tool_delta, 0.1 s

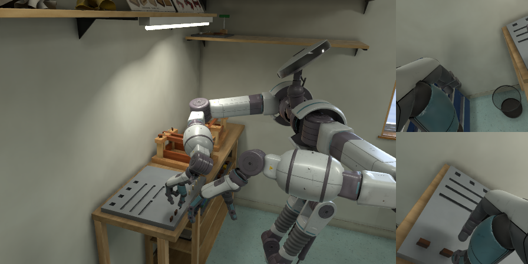R -84 831 1196, 0 100 1, -90 0 44, 8, tips 22 38 153, 24 79 155, 9 54 93. L 69 654 863, 0 100 0, 100 0 2, 119, tips 22 14 152, 30 -130 154, 6 -130 154. Base. Camera 920, 1 37 93, 100 -2 0

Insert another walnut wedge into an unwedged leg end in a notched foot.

R507495506500501499501t500500500m500499499 L500500500 B500500500
